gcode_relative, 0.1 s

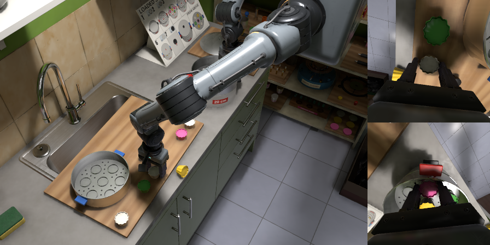R 337 -68 104, 0 0 -100, -87 49 0, 44. L 339 482 39, 0 0 -100, 100 6 0, 53. Base. Camera -164 1062 1138, 36 -56 -74, -85 -53 -1

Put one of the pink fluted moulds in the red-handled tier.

T1 G91 G1 X0.0 Y0.0 Z0.0 A0.0 B0.0 C0.0 S59.0
T2 G91 G1 X0.0 Y0.0 Z0.0 A0.0 B0.0 C0.0 S13.2
